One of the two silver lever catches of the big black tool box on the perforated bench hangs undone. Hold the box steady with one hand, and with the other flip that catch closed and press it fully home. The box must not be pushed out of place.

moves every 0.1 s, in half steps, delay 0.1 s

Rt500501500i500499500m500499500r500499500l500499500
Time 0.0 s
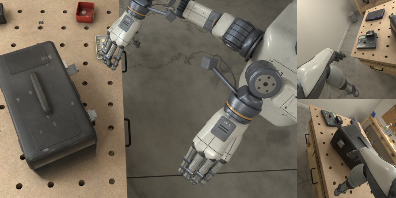C558 R499693409499600499434499425096t515488623i521606624m504606625r487607622l472604602e546690466 L543663316500600500565500576096t515512623i521394624m504394625r487393622l472396602e619635308

R494504504496502505500t500505501i500495501m500495500r500495500l500497502 L483506495498500506500
R485512509490504513500t500504501i500494501 L457516488496500514500
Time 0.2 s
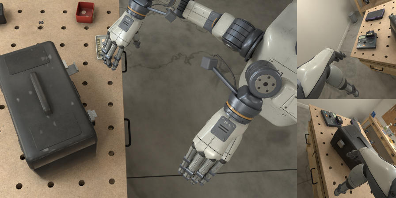C558 R498693409499600499434499425096t515489623i521605625m504606625r487606622l472603603e546690466 L542663315500600500565500576096t515512623i521394624m504394625r487393622l472396602e619635308

R477520512485506520500t500505501m500495500r500495500 L430528485496502520500
R472524514481508524500t500506501i500497500m500499500l500497501 L413536484493504527500
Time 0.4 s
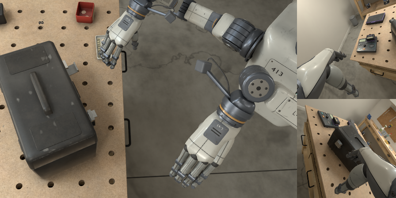C558 R496695410493600494433491426094t515492624i521600625m504602625r488602622l472602604e548693467 L536665314494600499565505576096t515512623i521394624m504394625r487393622l472396602e617637308

R469528517479510528500t500514502i500494501m500498500 L406540485489508530500
R469530517477510529500t499500500i500501500 L403542488488510532500
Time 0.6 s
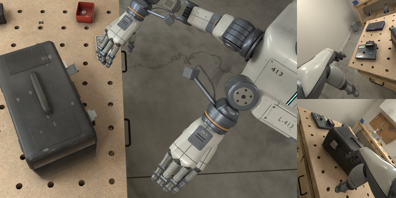C558 R492698411483598487432479430089t515496625i521598625m504601625r488600622l472600605e553699467 L526669312483599496566514574096t515512623i521394624m504394625r487393622l472396602e614640308

R469528517477510529500t500496499i500502500 L406544496488512532500
R467528516478510530500t500493499 L410546507488516532500e469540511
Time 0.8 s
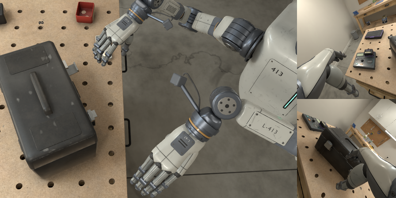C558 R488701413472594479432465435084t515499625i521597626m504600625r488600622l472599605e559707466 L515674311472596492567525570096t515512623i521394624m504394625r487393622l472396602e610645309

R467528516478510530500 L416546518487520529500
R469530517477510529500 L423546528486524527500
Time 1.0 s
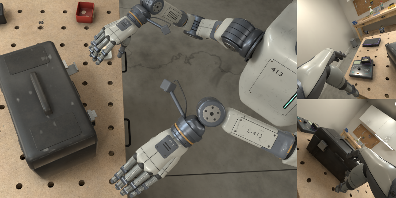C558 R484704415461588474435453441090t515495624i521599626m504600625r488600622l472599604e565713463 L505679312461592490568535565096t515512623i521394624m504394625r487393622l472396602e607649310

R467530516477510529500 L429550539486526527500
R467530516479510528500 L437552549485528524500e471566516
